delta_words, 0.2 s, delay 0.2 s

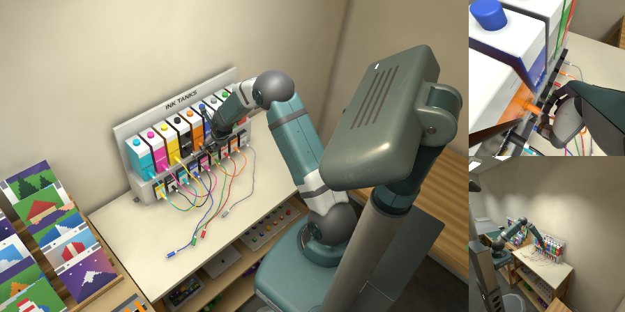R -106 1047 987, -67 74 -6, 60 59 53, 0, tips 18 36 107, 21 51 109, 6 44 67. Base. Camera 1197, 0 74 68, 100 -1 0

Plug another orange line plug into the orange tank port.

R left 8 up 2 away 9 tipaway 0 open 1t501509495i500492494m500500500 B500500500
